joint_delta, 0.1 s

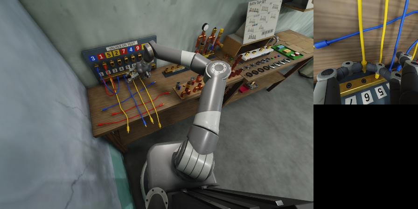R joints 34 73 85 87 -85 74 -76, 705 212 64, 16 38 -91, -29 90 33, 7, tips 0 -20 158, 30 94 177, 0 10 161, -30 95 177. Torso joints 634. Base. Camera 11 148 691, 56 -6 -83, -11 -99 0

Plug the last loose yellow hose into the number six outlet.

R500500500500500500500493t500506497i500500500m500488492r500500500 B500500500
